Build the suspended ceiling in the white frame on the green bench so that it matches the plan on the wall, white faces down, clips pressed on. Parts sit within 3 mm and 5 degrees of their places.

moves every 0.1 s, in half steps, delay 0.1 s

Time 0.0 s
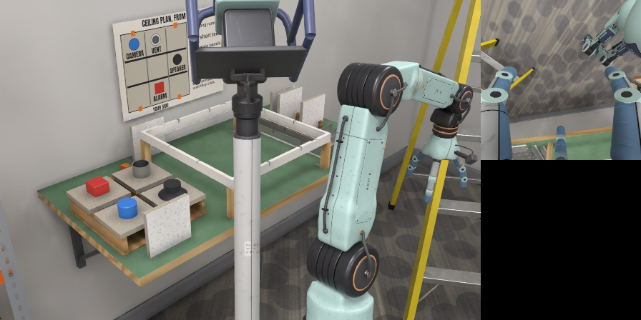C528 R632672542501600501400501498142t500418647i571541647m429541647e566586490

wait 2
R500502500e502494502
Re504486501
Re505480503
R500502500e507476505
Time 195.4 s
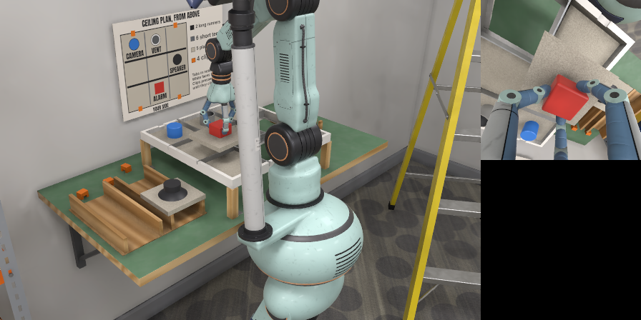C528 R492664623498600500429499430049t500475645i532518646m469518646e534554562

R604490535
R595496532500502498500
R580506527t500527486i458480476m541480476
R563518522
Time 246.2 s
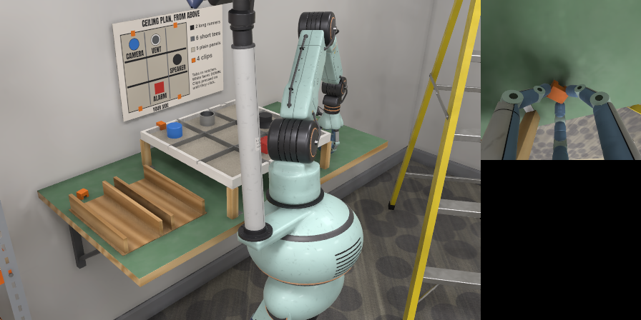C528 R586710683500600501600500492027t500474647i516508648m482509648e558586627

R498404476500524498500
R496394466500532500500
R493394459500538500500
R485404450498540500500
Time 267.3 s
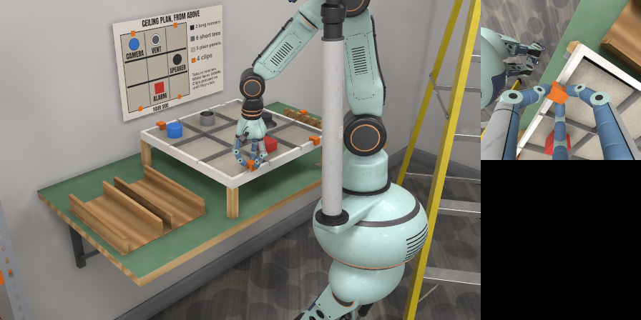C528 R508680591498600502432497573027t500473647i517508648m482508648e571556585

R499510504
R500510502
R500512500
R500514500
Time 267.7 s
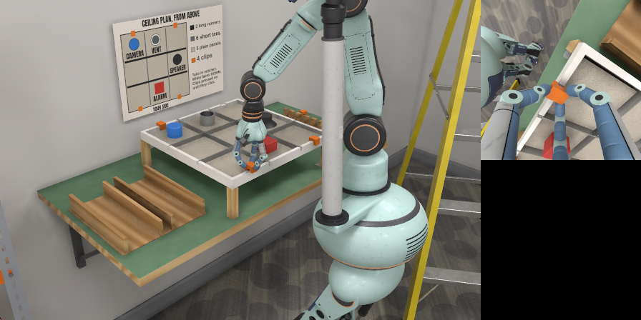C528 R508683592497600502431496572027t500473647i517508648m482508648e569557585

R500512500
R500508500
R498504500
hold
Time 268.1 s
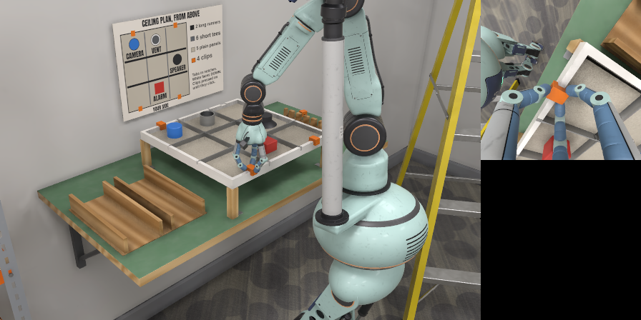C528 R508685592497600502431496572027t500474647i517508648m482508648e568557585

hold
Rt500513495i482491491m518491491
Rt500525488i469484478m532484478
Rt500534480i460478464m541478464
Rt500533481m541479465
Ri460479466
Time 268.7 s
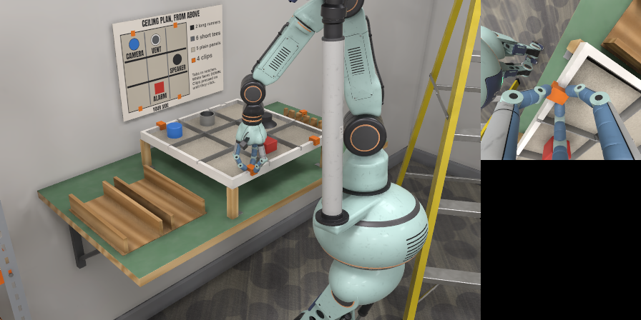C528 R508685592497600502431496572024t500476646i516507647m483508647e567557585

R498500500
R498502500
R498504500
R498506500
R498510500
R498516500
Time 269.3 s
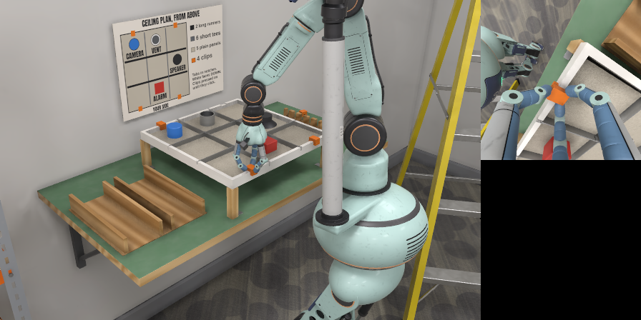C528 R508685592497600502431496572024t500476645i516508647m483508647e567557585

R498522500t500530483
R496524501
hold
R496518501
R496508501
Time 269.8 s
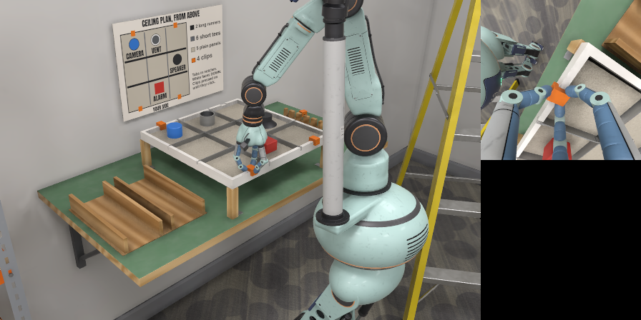C528 R508686592497600502431496572024t500477645i516507646m483508647e566558585

R496502501
R496496501
R496492501
R496490501
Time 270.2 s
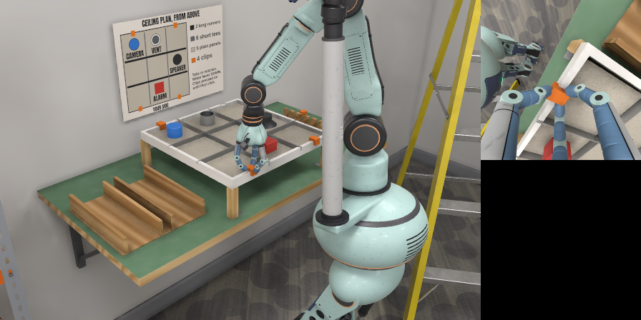C528 R508685592497600502431496572024t500476645i516507647m483507647e567558585

R496490501
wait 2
R496494501t500517493i477488487m523488487
R496498501t500501500i499500500m501500500
Rt500498500i502501500m498501500
R498498500t500497499i503502499m497502499
